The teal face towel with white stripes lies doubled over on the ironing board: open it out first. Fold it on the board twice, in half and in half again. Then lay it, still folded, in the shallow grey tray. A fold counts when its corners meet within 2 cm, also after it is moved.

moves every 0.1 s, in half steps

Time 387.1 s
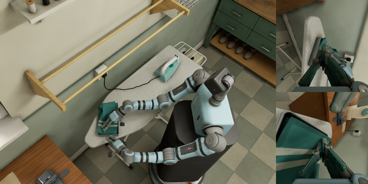C557 R473912443435566462444424467000e570873474 L483903420448550570471413540000e573876381

R500514500
R500510500
hold
hold
hold
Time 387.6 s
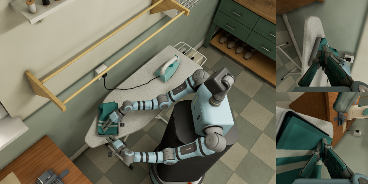C557 R473914443435566462444424467000e570873474 L483904420449550570471413540000e573876381

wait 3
R503500503
R503500506
R503500506
R503500506
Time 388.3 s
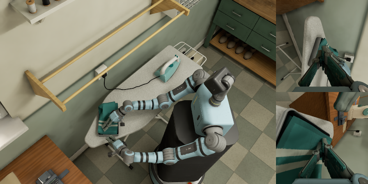C557 R474913444435566462443424467000e571874475 L483904420449550570471413540000e573876381

R503500506
R503500506
R501500504
hold
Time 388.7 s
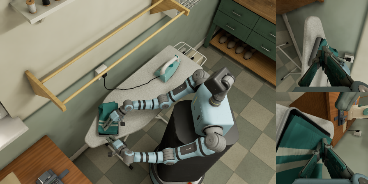C557 R474914445435566462443424467000e571874475 L483904420449550570471413540000e573876381

hold
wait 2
R501484501
R507472502
R524478494500498497500
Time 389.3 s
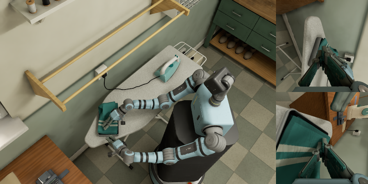C557 R475910445435566462444425467000e572875475 L483904420449550570471413540000e573876381

R541492488
R553502486500500500500
R550504486
R531510489
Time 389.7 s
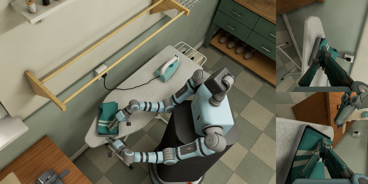C557 R484910443435566462443425466000e580881471 L483904420449550570471413540000e573876381

R514516495
R503518500
R501516501
R501510504
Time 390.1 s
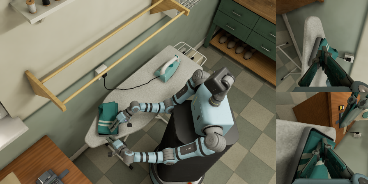C557 R485913442435566462443425466000e582883471 L483904420449550570471413540000e573876381

R503504506
R503500506
R503500506
R503500506
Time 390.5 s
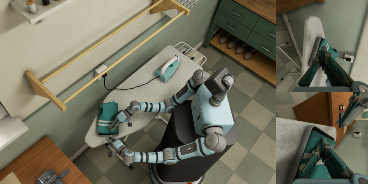C557 R486914444435566462443425466000e582883472 L483904420449550570471413540000e573876381

R503500506
hold
R501498501
R500484500
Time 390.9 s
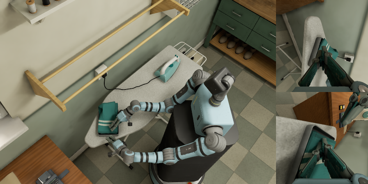C557 R486913444435566462443425466000e583883472 L483904420449550570471413540000e573876381

R497470500
R480468497
R462474492
R452482490
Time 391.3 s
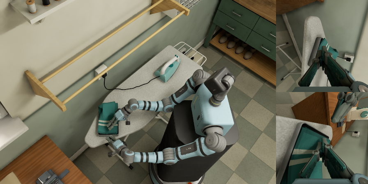C557 R481907443435566462443425466000e578880472 L483903420448550570471413540000e573876381

R448486492
R448492494
R452496496
R469498499
